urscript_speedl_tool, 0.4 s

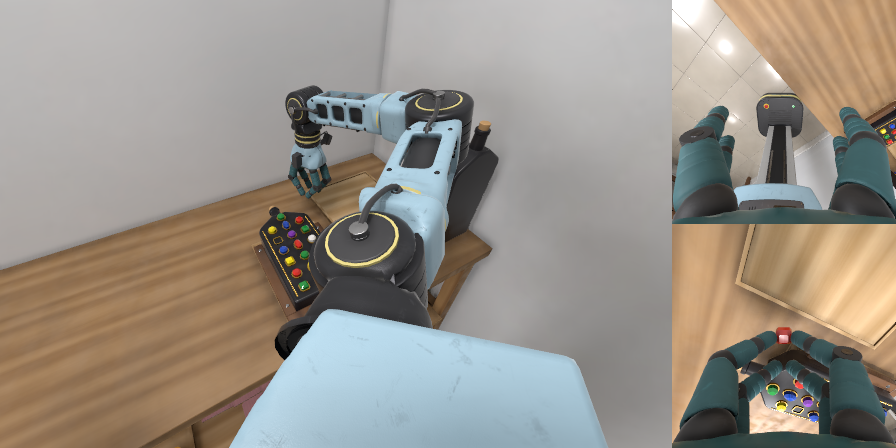R -69 468 606, -3 100 -3, 83 1 -55, 13, tips 19 -15 131, 19 15 130, -19 10 130, -19 -10 129. L -376 216 37, 0 100 0, 22 0 98, 112, tips 19 66 131, 19 -66 131, -19 -66 131, -19 66 131. Base. Head -77 44. Camera 564, 0 70 71, 100 0 0

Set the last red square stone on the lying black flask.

speedl(in_tool([-0.233, 0.042, 0.016, 0.03, 0.00, 0.62]), a=5) # right
rq_move(255) # right
set_thumb([0.000, 0.000, 0.000]) # right
set_index([0.000, 0.000, 0.000]) # right
set_middle([0.000, 0.000, 0.000]) # right
set_ring([0.000, 0.000, 0.000]) # right
speedl(in_tool([0.000, 0.000, 0.000, 0.00, 0.00, 0.00]), a=5) # left
rq_move(0) # left
set_thumb([0.000, 0.000, 0.000]) # left
set_index([0.000, 0.000, 0.000]) # left
set_middle([0.000, 0.000, 0.000]) # left
set_ring([0.000, 0.000, 0.000]) # left
set_base([0.000, 0.000, 0.000])
set_head([0.00, 0.00])
